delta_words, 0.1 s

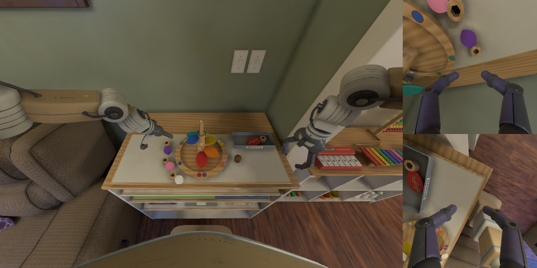R 352 458 274, 0 100 0, 36 0 -93, 50, tips 0 -34 146, 0 33 147. L -183 497 427, 16 87 47, -95 1 31, 43, tips 0 30 146, 0 -29 147. Base. Head 0 49. Camera 633, 0 75 66, 100 0 0

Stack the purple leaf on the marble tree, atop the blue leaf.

R right 0 open 1t500500500i500500500 L left 14 down 50 away 9 ccw 2 close 1t500500500i500500500 E500500
